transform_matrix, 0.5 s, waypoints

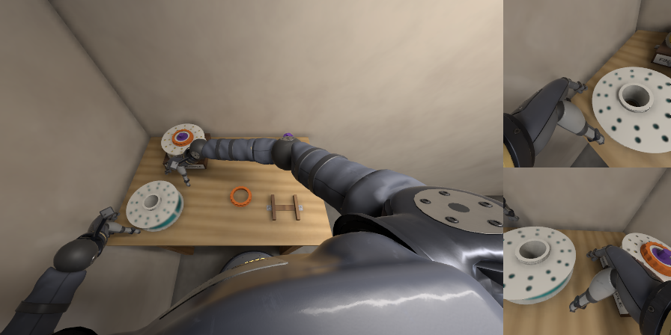R 560 154 77, -22 31 -93, 78 63 3, 96, tips 16 -13 123, 24 106 124, 6 106 125, -10 40 66, -21 40 60. L 420 354 90, 21 -27 -94, -75 -66 3, 96, tips 16 12 123, 23 -105 125, 6 -106 125, -10 -40 66, -21 -39 59. Base. Head -20 57. Camera 116 -24 714, 51 -19 -84, -34 -94 0
right matrix: -0.593 0.775 -0.218 0.560 0.712 0.631 0.308 0.154 0.376 0.027 -0.926 0.077; gripper: 0.096; thumb: 0.016 -0.013 0.123; index: 0.024 0.106 0.124; middle: 0.006 0.106 0.125; ring: -0.010 0.040 0.066; little: -0.021 0.040 0.060
left matrix: 0.628 -0.749 0.209 0.420 -0.698 -0.662 -0.273 0.354 0.343 0.026 -0.939 0.090; gripper: 0.096; thumb: 0.016 0.012 0.123; index: 0.023 -0.105 0.125; middle: 0.006 -0.106 0.125; ring: -0.010 -0.040 0.066; little: -0.021 -0.039 0.059
base: 0.000 0.000 0.000
head: -0.351 1.002

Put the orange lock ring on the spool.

right matrix: -0.930 0.334 -0.157 0.566 0.298 0.930 0.215 0.083 0.217 0.153 -0.964 0.066; thumb: 0.016 -0.012 0.123; index: 0.024 0.106 0.125; ring: -0.011 0.040 0.066
left matrix: 0.629 -0.749 0.208 0.419 -0.698 -0.662 -0.273 0.355 0.342 0.026 -0.939 0.120; thumb: 0.015 0.013 0.123; index: 0.024 -0.107 0.124
